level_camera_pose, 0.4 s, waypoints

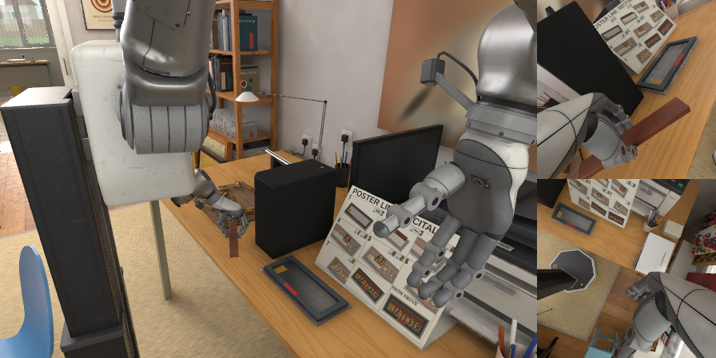R 146 223 308, -74 61 -28, 57 79 22, 104, tips 9 -10 133, 25 112 135, 7 113 135, -11 113 131. L -128 677 1061, 0 100 0, -99 0 -13, 25, tips 15 -30 134, 26 -72 135, 7 -72 135, -11 -43 65. Base. Camera 750, 0 40 92, 100 0 0
R536556327426561472557579522104t500500500i500500500m500500500r500500500 L468669515500600500401500487025t500500500i500500500m500500500r500500500 B500500500

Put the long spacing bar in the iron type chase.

L478664497500600501404500472011t501487497i499507498m500505498r500499496
